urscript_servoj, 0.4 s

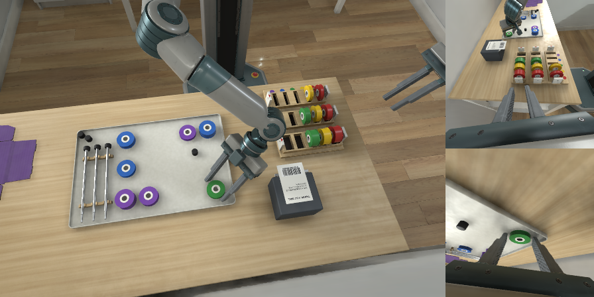R joints 93 11 -120 68 -112 86 -54, 790 -222 21, 30 -60 -74, 89 45 0, 66. L joints 92 57 -92 79 -51 71 -67, 682 314 166, 9 -66 -74, -99 -12 -1, 28. Torso joints 656. Base. Camera 1021 -265 786, -42 10 -90, 20 98 2
servoj([1.6240, 0.1912, -2.0996, 1.1845, -1.9569, 1.5037, -0.9398]) # right
rq_move(123) # right
servoj([1.6086, 0.9958, -1.6000, 1.3856, -0.8917, 1.2355, -1.1761]) # left
rq_move(199) # left
set_torso([0.656])
set_base([0.000, 0.000, 0.0000])

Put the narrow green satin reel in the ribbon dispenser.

servoj([1.6232, 0.1882, -2.0997, 1.1807, -1.9558, 1.5057, -0.9418]) # right
rq_move(167) # right
set_base([0.000, 0.000, 0.0002])
